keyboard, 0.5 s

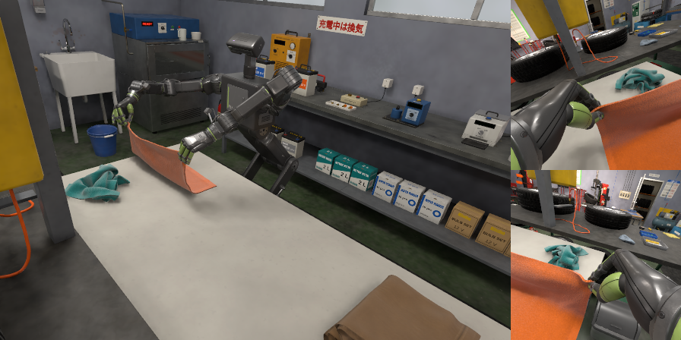R -581 574 1449, 21 84 -50, -67 -25 -70, 0, tips 17 37 122, 22 48 125, 5 43 123, -12 47 122, -28 84 110. L -243 569 1122, -46 88 11, 67 26 69, 0, tips 16 -38 124, 22 -51 126, 4 -49 126, -13 -47 122, -28 -49 109. Base. Camera 1549, 4 47 88, 100 -8 0

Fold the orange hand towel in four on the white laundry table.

-
